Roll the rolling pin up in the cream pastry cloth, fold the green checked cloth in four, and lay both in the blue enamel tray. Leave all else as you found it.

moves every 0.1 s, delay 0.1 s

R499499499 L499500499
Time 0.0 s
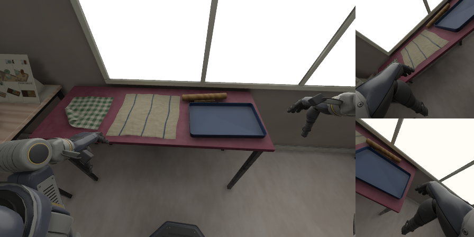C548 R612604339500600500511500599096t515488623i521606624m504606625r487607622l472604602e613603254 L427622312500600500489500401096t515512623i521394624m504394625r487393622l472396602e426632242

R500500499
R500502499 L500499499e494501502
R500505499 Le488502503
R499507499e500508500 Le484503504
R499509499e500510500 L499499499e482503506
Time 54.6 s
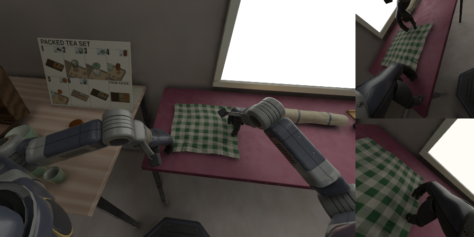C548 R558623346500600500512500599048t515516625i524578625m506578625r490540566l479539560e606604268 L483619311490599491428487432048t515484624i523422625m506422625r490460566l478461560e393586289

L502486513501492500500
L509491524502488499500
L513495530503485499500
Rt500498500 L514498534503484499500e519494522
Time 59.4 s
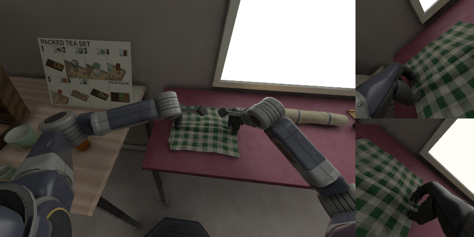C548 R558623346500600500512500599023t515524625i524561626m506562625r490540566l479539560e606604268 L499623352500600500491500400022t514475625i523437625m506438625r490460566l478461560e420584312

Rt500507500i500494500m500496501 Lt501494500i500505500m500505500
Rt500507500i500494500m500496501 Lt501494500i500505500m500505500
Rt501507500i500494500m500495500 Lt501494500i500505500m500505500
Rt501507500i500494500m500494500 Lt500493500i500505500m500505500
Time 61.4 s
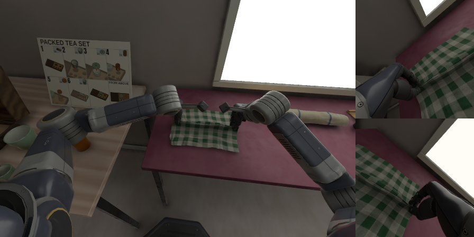C549 R558618345500600500511500599000t514535625i523549625m507550625r490541557l478541552e607601270 L499618351500600500491500400000t515464625i524449626m507449626r490460558l479460552e420582312

Rr499501499l500501499 L500500499
R500499499l500501499 Lr500499499l500499499
R500496498 L499497498
R499491496502500499500r500501499 L499491496502500500500r500499499l500499499
R499482493504500499500m499492496 L499482493504500500500r499499499
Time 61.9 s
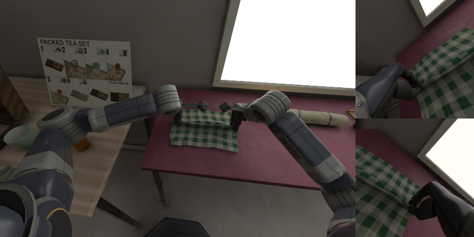C549 R558617345500600500511500599000t514535625i523549625m507550625r490542557l478542551e607600270 L499617351500600500491500400000t515464625i524449626m507449626r490459557l478459551e420581312

R499471489506500499500r500502499 L499471489506500499500e498487503
R498464484507499499500 L499464484508501499500r499498499e499482504
R497464478508499499500 L498463478508501499500
R496467472507500499500 L497467472507500499500
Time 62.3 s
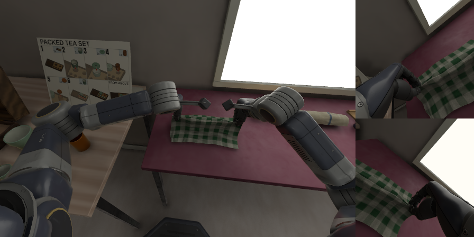C549 R557603340501599510511490599000t515535625i523549625m507550625r490543556l478542551e609596271 L499603346501599511490511401000t515464625i524449626m507449626r490457556l478458551e419575314

R496474467506500500500e507491496 L496474466506500500500e503486503
R497484471e507493495 L496484470e501482502
R498496484497500500500e504492501 L498496484497500501500e499485502
R499508503491500500500i498491496e505488505 L500509503491500501500e498495500
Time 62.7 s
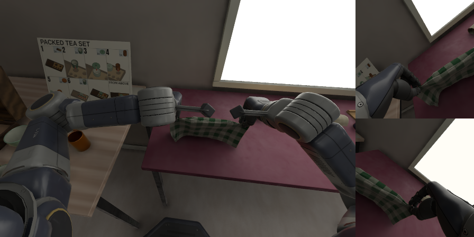C548 R556594328502599516511484598000t515535625i523549625m507550625r490543556l478542551e612593270 L497594334501599516490516402000t515464625i524449626m507449626r489457556l478458551e420568315

R501519522486499501500e501487510 L502519523486500501500e498506498
R503525533483500502500e494492515 L503525534483500502500e502511499
R504526536482500502500e489495519 L504527536482500502500e507511502
R504527536483500502500e486495521 L504527535483500501500e511510504
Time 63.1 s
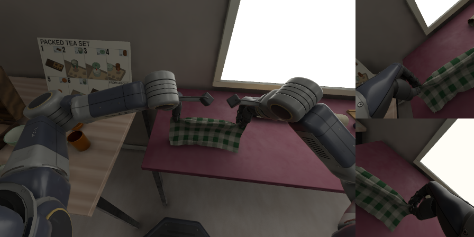C549 R557603337500600495510505599000t515535625i525549625m507550625r490543556l478542551e610589276 L498603343499600495490495401000t515464625i523449626m507449626r489457556l478458551e421572315

R504527535484500502500e484495523 L504528535484500501500e516509505
R504527534485500502500e482494524 L503527534485500502500
R503525532486500502500 L503524532485500502500
R503521529487500501500 L503521530486500501500e529507506
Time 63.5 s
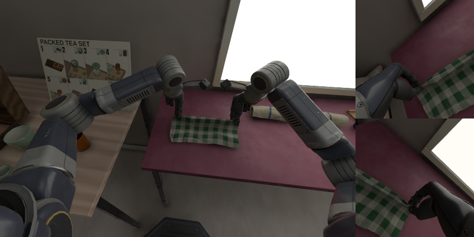C549 R558615352496595469510531595000t515535625i525549625m507550625r490543556l478542551e602586286 L500615358496595470491469405000t515464625i523449626m507449626r489457556l478458551e430574317

R503516526489500501500 L503517526489500501500
R502511520492500501500 L502512519492500501500
R501506512495500500500 L501505512496500500500
R500501505 L500501506498500500500
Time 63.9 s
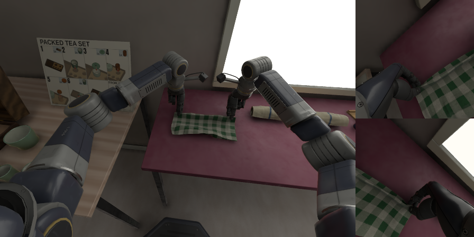C549 R559622362495589454509546588000t515535625i525549625m507550625r490543556l478542551e594582294 L501622368495589454491454412000t515464625i523449626m507449626r489457556l478458551e440575319

R500500501500500500500 L499500501
hold
hold
hold
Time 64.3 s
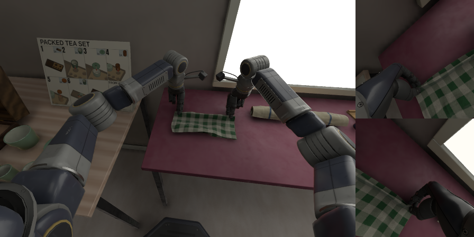C549 R560622363495588453509547588000t515535625i525549625m507550625r490543556l478542551e593582295 L501622369495588453491453412000t515464625i523449626m507449626r489457556l478458551e441575319

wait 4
R500499499t502518494i497494498m498495497 L500499499t502481494i498509497m498507496r500500501l500500501
R500498499t501504498i500506501m499507500r500500503l501499503 L500498500t501495498i501496501m499495499r500500503l500500503
R500497499t500488500i502523502m500520501r500496506l501497505 L499497500t500513500i501480501m499481500r500502505l501502507
R500496500t500480500i501527500m500523501r500497509l501498507 L499496500t500521500i500477500m500477500r500502506l501502505
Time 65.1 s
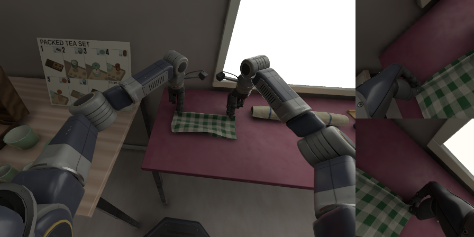C549 R560622363495588453509547588006t515535624i524555627m507557625r490542559l479541553e593581295 L501622369495588453491453412005t515464624i524445627m506444625r490457559l478459554e441574319

Rt500479500i500524498m500522500r500498506 Lt500522500i500477499m500478500
R500498500t500488500i499516498r500500504l500500504 L500498499t500512499i499485498l500500502
R500499501i499511499m500506500r500500502 L500499500i499488498r500500502
R500499503t500499500i499509499 L500499503i500490499m500497500r500500502l500500502
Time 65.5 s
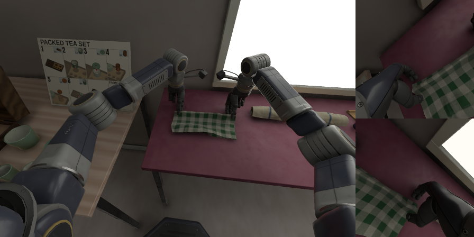C549 R560620364495588453509547588047t515515625i524576625m507578625r490540565l479539559e593581296 L501621370495588453491453412046t515484624i523424625m506423625r490459563l478460558e441574320

R500497507 L501497508m500497500r500500502
R501495511 L501495512m500499500
R501489512i500502501 L501490512r500501501l501500501
R500484511501499500500i500497501 L502484509501501499500i500502500m500501500r500501501
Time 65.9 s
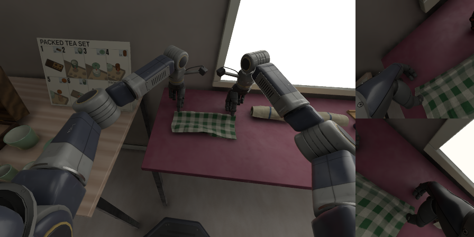C549 R560617369495588453509547588051t515515624i523584625m507579625r490540566l479539559e590577298 L502617375495588453491453412051t515485624i524417625m506421625r490459565l478461559e445571320

R498483506502496501500i500495501 L502483502502505499500i500504501
R498485501502492502500 L502485495502508498500i500504501
R497490498503488502500 L504490488502512497500
R495495495504485503500 L505495483503515496500i500502500
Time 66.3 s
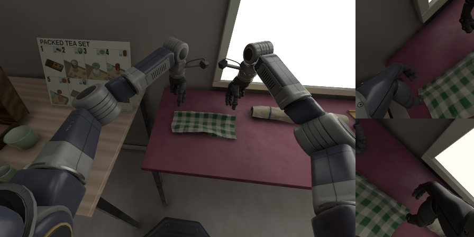C549 R559612370499590456494544590049t515515624i523579625m507579625r490540566l479539559e589575299 L504612372492590457476457413049t515485624i524421626m506422625r490460566l479461560e444569320

R494497494505484504500e509504494 L505498481504516495500i500501500e482507497
R495498494505483504500 L505497480504517495500
R495498493505483504500 L505497480504517495500
R495497493505483504500 L506498480503517495500
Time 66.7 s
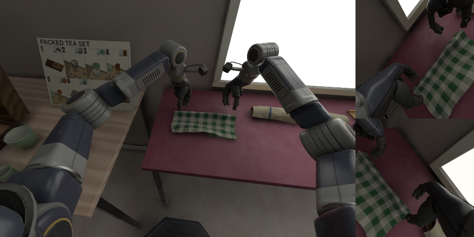C549 R558611368504593463472537589049t515515624i523579625m507579625r490540566l479539559e593577296 L506611365489593465454464419048t515485624i524422625m506422625r490460566l479461560e436573319

R495497494504483503500 L506498481503516495500
R495498494504484504500 L505498481503516495500
R495497494505484504500 L505497480503517495500
R495497493505483504500 L505497480504517496500e490506496
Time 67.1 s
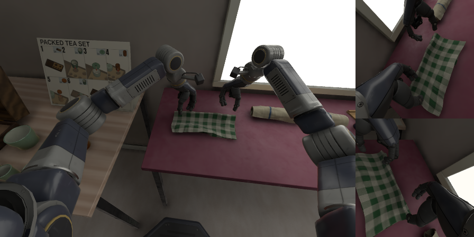C549 R555610366507596472445527579049t515515624i523579625m507579625r490540566l479539559e595580294 L509610356487596474430473434048t515485624i524422625m506422625r490460566l479461560e432578317

R493498494505483504500 L506498481504517496500
R492500495504484504500 L507500483503517495500
R488501495504484504500 L511502486503516495500
R485503496505483503500 L513503488503516495500
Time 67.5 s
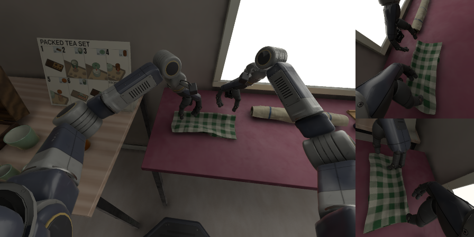C549 R552611364507598479427519566049t515515624i523579625m507579625r490540566l479539559e595583293 L512611351488598482415481451048t515485624i524422625m506422625r490460566l479461560e429581316

R483504497505483503500e495504502 L515504488504517495500
R482505497504483504500e494503503 L516504489504517495500
R482505497504483504500 L517504490504517495500
R482505497505484504500 L517505490503516496500
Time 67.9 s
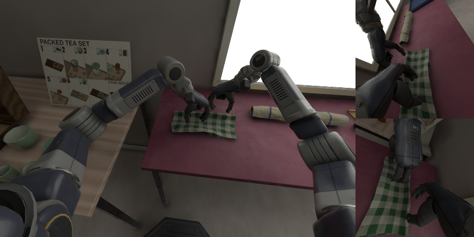C549 R543613364506599490410510542049t515515624i523579625m507579625r490540566l479539559e593585294 L520613346492599491403491477048t515485624i524422625m506422625r490460566l479461560e432585315

R482505497505484504500 L516505489503516496500
R482504497505483504500 L516505490504517495500e508505500
R482504497504484504500 L515505490504516495500e508504500
R484504497504486503500 L513504491503514496500
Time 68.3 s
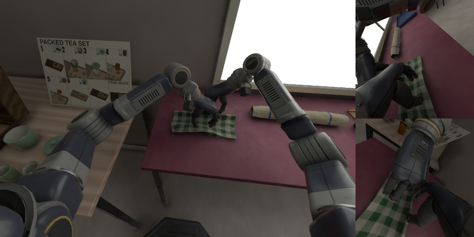C549 R535615363502600497402502519049t515515624i523579625m507579625r490540566l479539559e589587295 L528616342498600498400498501048t515485624i524422625m506422625r490460566l479461560e436587315

R489503498503489502500 L510503493502511497500
R493502498502493501500 L506502495502507498500
L502501498501503499500
L500500499
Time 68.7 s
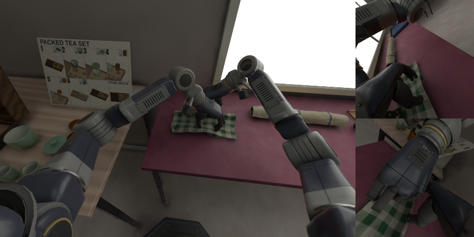C549 R533616363500600500401500510049t515515624i523579625m507579625r490540566l479539559e587588296 L530616341500600500401500511048t515485624i524422625m506422625r490460566l479461560e438588315

L500499499
hold
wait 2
R499502501 L499502500
R499505502500501500500 L498506502500501500500
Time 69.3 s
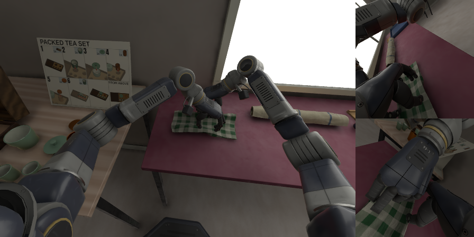C549 R533617363500600500401500511049t515515624i523579625m507579625r490540566l479539559e586588296 L530617341500600500401500510048t515485624i524422625m506422625r490460566l479461560e439588315

R500510503500503500500 L497510504500503500500
R500513504500503500500 L497513505500503500500
R500512503500502500500 L498512503500502500500
R500509502500502500500 L499509501500502500500
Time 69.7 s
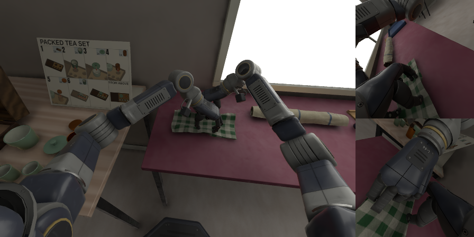C549 R533622365500600500401500514049t515515624i523579625m507579625r490540566l479539559e585590296 L529622343500600500401500514048t515485624i524422625m506422625r490460566l479461560e439591314

R500505500 L499506500
R500503499 L500503500
hold
Ri501500500
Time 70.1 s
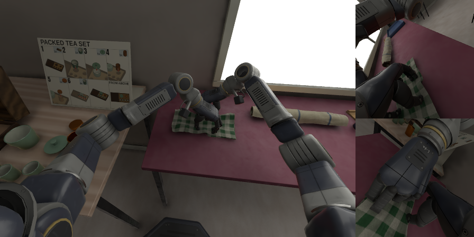C548 R533623366500600500401500515049t515515624i524578625m507579625r490540566l479539559e585591296 L530623344500600500401500515048t515485624i524422625m506422625r490460566l479461560e439591314

Lt500500501
hold
Rt500504500i500496500m500496500 Lt500496500i500504500m500504500
Rt500505500i500495500m500495500 Lt500495500i500505500m500505500
R500503499m500495500 Lm500505500
Rt500505500i500495500m500495500 Lt500495500i500505500m500505500
